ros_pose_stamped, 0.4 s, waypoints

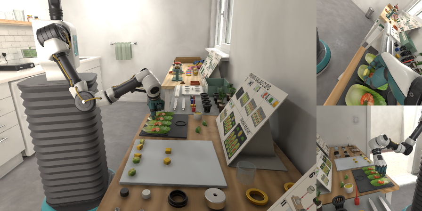R 476 -220 31, 0 0 -100, 31 95 0, 12, tips 15 28 123, 16 64 124, 7 45 63, -10 42 56, -22 41 51. Base. Camera 353 -1228 434, 14 94 -32, 99 -15 -2
pose: {position: {x: 0.4762, y: -0.2198, z: 0.0307}, orientation: {x: -0.158, y: -0.987, z: 0.001, w: 0.001}}
gripper: {position: 0.0121}
thumb: {thumb_x: 0.0151, thumb_y: 0.0277, thumb_z: 0.1234}
index: {index_x: 0.0157, index_y: 0.0645, index_z: 0.1243}
middle: {middle_x: 0.0069, middle_y: 0.0451, middle_z: 0.0625}
ring: {ring_x: -0.0105, ring_y: 0.0423, ring_z: 0.0561}
little: {little_x: -0.0221, little_y: 0.0414, little_z: 0.0509}
base: {forward: 0.0000, left: 0.0000, turn_left: 0.000}

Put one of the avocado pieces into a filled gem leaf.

pose: {position: {x: 0.4751, y: -0.2270, z: 0.0514}, orientation: {x: -0.158, y: -0.987, z: 0.001, w: 0.001}}
gripper: {position: 0.0199}
thumb: {thumb_x: 0.0151, thumb_y: 0.0221, thumb_z: 0.1242}
index: {index_x: 0.0147, index_y: 0.0695, index_z: 0.1253}
middle: {middle_x: 0.0069, middle_y: 0.0451, middle_z: 0.0635}
ring: {ring_x: -0.0107, ring_y: 0.0425, ring_z: 0.0560}
little: {little_x: -0.0214, little_y: 0.0414, little_z: 0.0516}
base: {forward: -0.0001, left: 0.0004, turn_left: 0.000}
